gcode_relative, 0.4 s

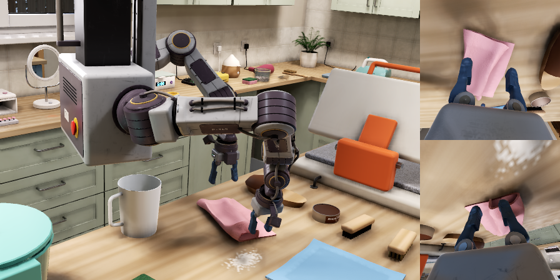R 372 -190 47, 2 28 -96, -100 8 1, 30. L 375 36 97, 0 2 -100, 100 -4 0, 60. Base. Camera -307 -1177 671, 44 84 -31, 90 -44 6

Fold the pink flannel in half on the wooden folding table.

T1 G91 G1 X0.5 Y2.3 Z-21.6 A4.4 B-0.5 C0.2 S23.9
